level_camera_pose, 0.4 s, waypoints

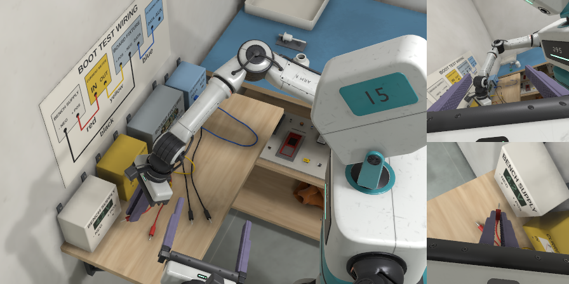R -228 1355 935, -42 90 -9, -44 -11 89, 11. L -16 1025 698, 17 7 98, 93 32 -19, 128. Camera 1427, -1 75 66, 100 1 0
R443839484458590491456489589011 L496756424517507598593532481128

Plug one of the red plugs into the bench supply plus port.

R443839483458591499482493598000
